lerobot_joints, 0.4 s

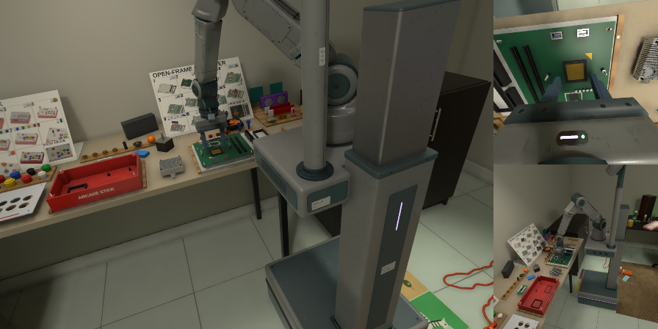R joints -56 39 -16 119 30 23 18, 384 314 48, 1 1 -100, 3 100 1, 57. Torso joints 538. Base. Camera -582 491 544, 82 -25 -52, -35 -93 -11
{"j1.pos": -55.8, "j2.pos": 39.5, "j3.pos": -16.4, "j4.pos": 119.4, "j5.pos": 29.5, "j6.pos": 23.2, "j7.pos": 17.9, "grip.pos": 52, "t1.pos": 538.3, "forward.pos": 0.0, "left.pos": 0.0, "turn_left.pos": 0.0}

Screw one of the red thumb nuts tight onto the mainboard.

{"j1.pos": -53.8, "j2.pos": 36.8, "j3.pos": -18.2, "j4.pos": 113.3, "j5.pos": 23.1, "j6.pos": 31.8, "j7.pos": 6.9, "grip.pos": 32, "t1.pos": 538.1, "forward.pos": 0.0, "left.pos": 0.0, "turn_left.pos": 0.0}
